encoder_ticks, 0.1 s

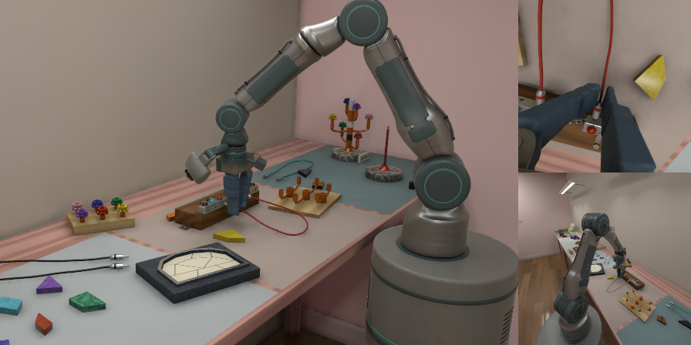R joints -20 25 110 -4 47 28, 501 159 46, -1 -6 -100, 8 100 -6, 9. Torso joints 101. Base. Camera -300 1431 604, 48 -83 -29, -86 -51 3
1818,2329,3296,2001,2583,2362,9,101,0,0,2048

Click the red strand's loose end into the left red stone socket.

1821,2334,3286,2013,2599,2356,0,101,0,0,2048
